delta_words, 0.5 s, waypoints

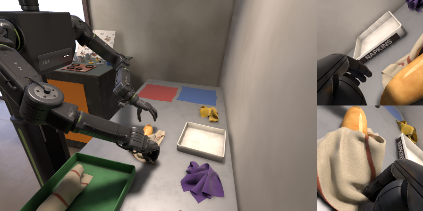R -29 569 573, 1 100 1, 57 -2 82, 1, tips 12 28 105, 18 42 105, 3 42 105, -11 38 102, -23 40 92. L -46 511 787, 19 98 -2, -97 19 12, 68, tips 12 1 104, 18 -80 105, 3 -79 105, -11 -80 102, -23 -79 90. Base. Camera 1383, 1 48 88, 100 -3 0

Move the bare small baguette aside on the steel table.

R down 2 tipaway 0 close 1t503522491i499490495m501494497r500501500l500501500 L left 10 up 13 near 50 tipnear 1 tipright 6t500500500m500500500r500500499l500498499 B500500500
